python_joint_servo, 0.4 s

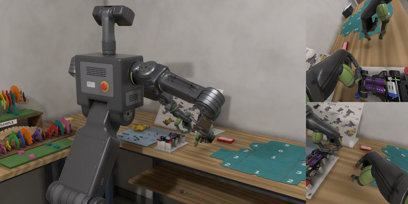R joints -49 75 2 121 -16 -12 114, 341 -309 47, 20 48 -86, 98 -13 15, 17, tips 15 24 124, 15 70 125, 7 44 74, -10 40 66, -21 39 60. L joints 69 0 -99 84 49 -47 35, 406 -184 52, 0 0 -100, -47 88 0, 0, tips 18 -35 106, 19 -54 108, 7 -45 63, -10 -42 56, -22 -41 51. Torso joints 458. Base. Camera -1182 -1092 664, 80 56 -23, 57 -82 0
right.servo_j([-0.847, 1.314, 0.031, 2.113, -0.287, -0.209, 1.985])
right.gripper.move(0.017)
right.move_thumb(0.015, 0.024, 0.124)
right.move_index(0.015, 0.070, 0.125)
right.move_middle(0.007, 0.044, 0.074)
right.move_ring(-0.010, 0.040, 0.066)
right.move_little(-0.021, 0.039, 0.060)
left.servo_j([1.201, 0.006, -1.731, 1.460, 0.852, -0.814, 0.607])
left.gripper.move(0.000)
left.move_thumb(0.018, -0.035, 0.106)
left.move_index(0.019, -0.054, 0.108)
left.move_middle(0.007, -0.045, 0.063)
left.move_ring(-0.010, -0.042, 0.056)
left.move_little(-0.022, -0.041, 0.051)
torso.move(0.458)
base.move(0.000, 0.000, 0.000)

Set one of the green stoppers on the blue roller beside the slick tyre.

right.move_middle(0.006, 0.043, 0.073)
right.move_little(-0.021, 0.039, 0.059)
left.servo_j([1.193, 0.005, -1.735, 1.454, 0.844, -0.808, 0.607])
left.move_thumb(0.018, -0.040, 0.104)
left.move_index(0.020, -0.050, 0.105)
left.move_little(-0.021, -0.041, 0.051)
